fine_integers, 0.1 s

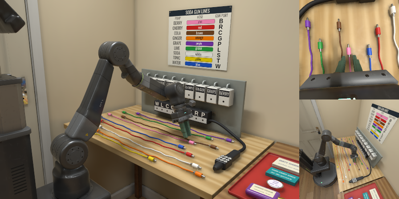R 576 -204 43, 0 -38 -93, -100 -1 0, 22. Base. Camera -368 -861 501, 70 68 -24, 70 -72 1
57573,-20404,4293,20234,-19953,3923,2200,0,0,0

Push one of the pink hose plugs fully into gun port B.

57575,-20375,2698,20271,-19996,3867,1800,2,5,0
